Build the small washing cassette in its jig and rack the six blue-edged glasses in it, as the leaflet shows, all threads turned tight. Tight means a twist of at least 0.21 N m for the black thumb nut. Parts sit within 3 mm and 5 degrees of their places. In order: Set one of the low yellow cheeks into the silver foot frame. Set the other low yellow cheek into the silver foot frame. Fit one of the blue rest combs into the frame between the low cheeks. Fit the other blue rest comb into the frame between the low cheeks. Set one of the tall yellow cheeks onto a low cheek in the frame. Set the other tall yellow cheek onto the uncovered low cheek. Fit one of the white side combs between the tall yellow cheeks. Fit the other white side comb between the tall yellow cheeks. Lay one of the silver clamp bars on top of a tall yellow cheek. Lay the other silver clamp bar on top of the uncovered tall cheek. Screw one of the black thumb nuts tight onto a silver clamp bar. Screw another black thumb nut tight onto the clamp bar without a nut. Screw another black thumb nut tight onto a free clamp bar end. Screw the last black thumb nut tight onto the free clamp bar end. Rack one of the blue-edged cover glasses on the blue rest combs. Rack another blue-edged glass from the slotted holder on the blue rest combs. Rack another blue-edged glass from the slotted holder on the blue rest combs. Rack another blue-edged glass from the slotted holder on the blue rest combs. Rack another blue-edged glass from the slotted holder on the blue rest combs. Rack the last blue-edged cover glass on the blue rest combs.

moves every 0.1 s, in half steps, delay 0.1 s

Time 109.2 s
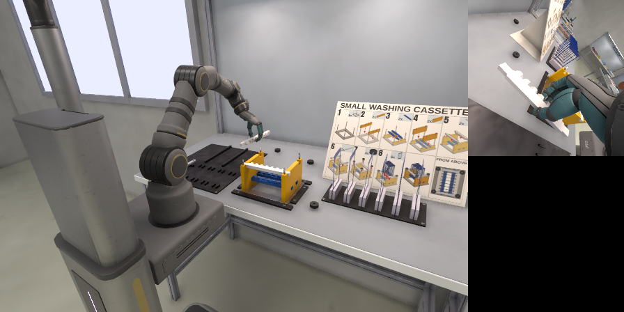C523 R514591505499600502569502428020t514524605i518557605m504556605e466523451

R536472420500586500500
R536474420500586500500
R536472422500586500500
R534474421501586503500
R535472419501586503500
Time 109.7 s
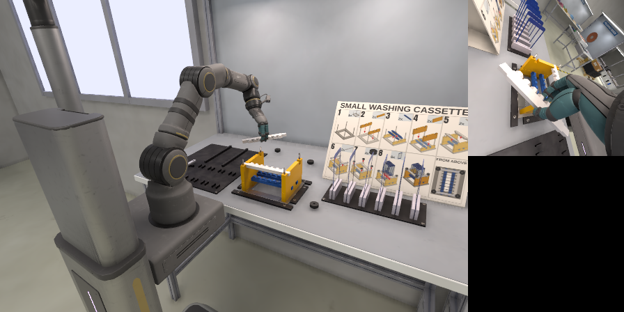C523 R520586490500600503518503402020t514524605i518557605m504556605e471524449

R535474419502584501500
R534482421500584500500
R532498425500580500500
R524534443499562502500
R516566463500538500500
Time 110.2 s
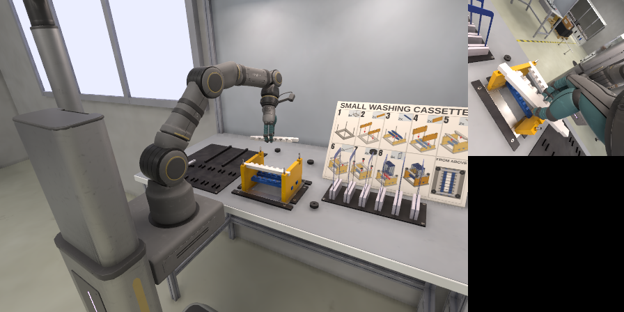C523 R527582475502600504463504407020t514524605i518557605m504556605e477525445

R508572482500518500500
R503560493
R501536498
R501520498
R500508500500500500500
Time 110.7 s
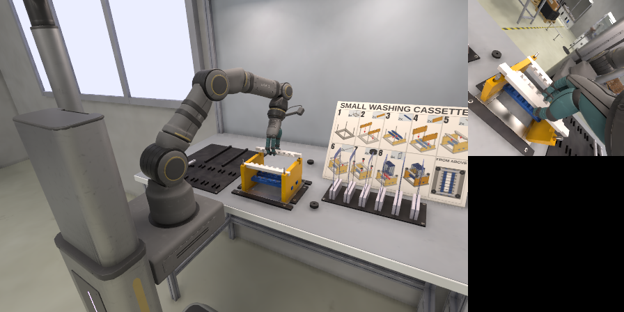C523 R529593470502600503447504415020t514524605i518557605m504556605e480527445

hold
hold
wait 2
R500504500
R500508500
R500512500
